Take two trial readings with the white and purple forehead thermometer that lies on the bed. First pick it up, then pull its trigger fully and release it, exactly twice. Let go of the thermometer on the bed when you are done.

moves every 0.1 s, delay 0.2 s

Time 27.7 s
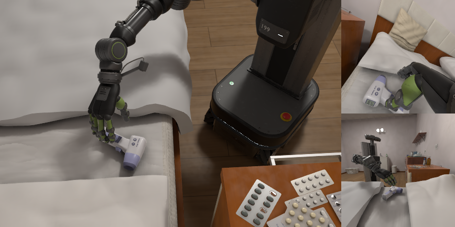C556 R453678367519595474457484411073t516505613i525594612m507595614r489596611l472591594e501639463

hold
hold
hold
hold
hold
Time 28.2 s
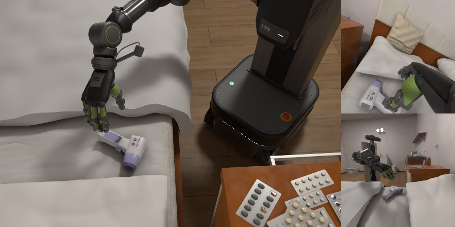C556 R452672368520595474458485411075t516505613i525595611m507596614r489596611l472591594e501638463

hold
hold
hold
hold
hold
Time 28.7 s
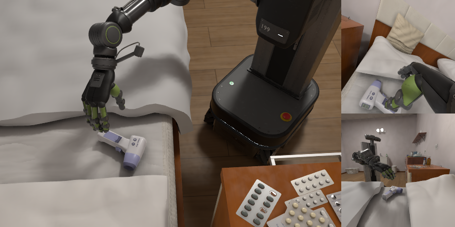C556 R452672368520595474458485411075t516505613i525595611m507596614r489596611l472591594e501638463

hold
hold
hold
hold
hold
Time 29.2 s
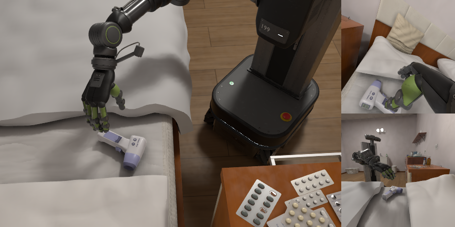C556 R452672368520595474458485411075t516505613i525595611m507596614r489596611l472591594e501638463

done
